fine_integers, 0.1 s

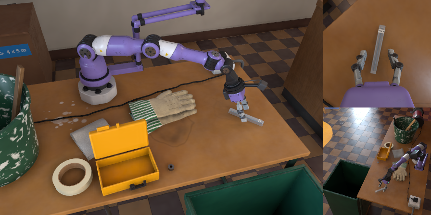R 278 503 27, 25 40 -88, 83 -55 -1, 54. Camera 866 20 724, -69 20 -70, 26 96 1
27788,50296,2660,-25000,-13375,-6181,5391

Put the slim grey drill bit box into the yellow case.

27938,50462,1860,-24975,-13376,-6230,3389
